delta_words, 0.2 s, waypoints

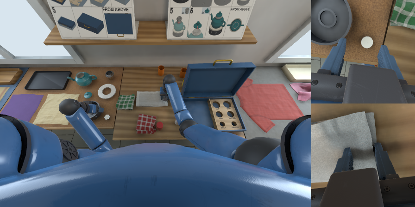R 73 785 452, -6 100 0, 100 6 0, 42. L -380 661 289, 0 94 34, 100 0 0, 61. Base. Head 0 63. Camera 801, 0 89 46, 100 0 0

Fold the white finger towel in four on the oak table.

R left 1 down 4 close 5 L away 1 tipaway 0 B500500500
